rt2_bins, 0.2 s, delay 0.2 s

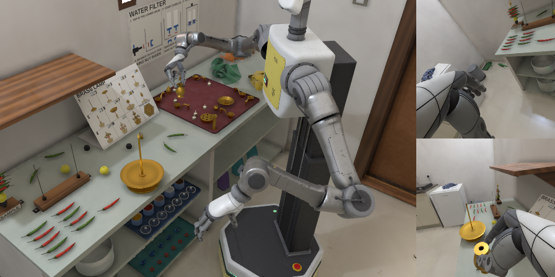R 463 -292 309, -23 60 -76, 93 36 1, 8, tips 16 33 134, 17 66 135, 7 49 67, -11 47 60. L 422 499 224, 0 0 -100, -99 -17 0, 104, tips 9 10 133, 25 -112 135, 7 -113 135, -11 -113 131. Base. Camera 601 1301 1189, -14 -79 -60, -99 16 2

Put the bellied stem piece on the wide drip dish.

0 153 166 135 128 128 140 255 128 128 128 128 128 128 128 128 128 128 128 128 128 128 128 128 128 128 0 128 128 128 128 128 128 128 128 128 128 128 128 128 128 128
